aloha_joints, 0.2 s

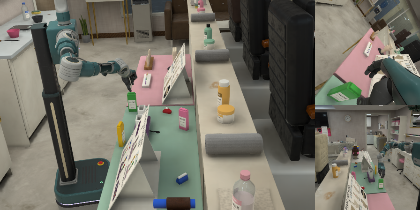R joints 56 87 -77 129 104 -34 -57, 383 -185 964, 24 10 -96, 18 97 14, 56, tips 15 12 125, 24 82 125, 6 83 125, -9 40 66, -21 39 60. Torso joints 748. Base. Camera 275 -2109 1812, 12 88 -45, 99 -16 -5
[0.975, 1.516, -1.346, 2.248, 1.811, -0.586, -1.004, 0.58, 0.015, 0.012, 0.125, 0.024, 0.082, 0.125, 0.006, 0.083, 0.125, -0.009, 0.040, 0.066, -0.021, 0.039, 0.060, 0.748, 0.000, 0.000, 0.000]

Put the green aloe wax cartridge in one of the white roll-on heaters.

[0.959, 1.512, -1.357, 2.243, 1.790, -0.569, -1.008, 0.58, 0.015, 0.012, 0.125, 0.024, 0.083, 0.125, 0.007, 0.082, 0.125, -0.009, 0.040, 0.066, -0.021, 0.039, 0.059, 0.748, 0.000, 0.000, 0.000]
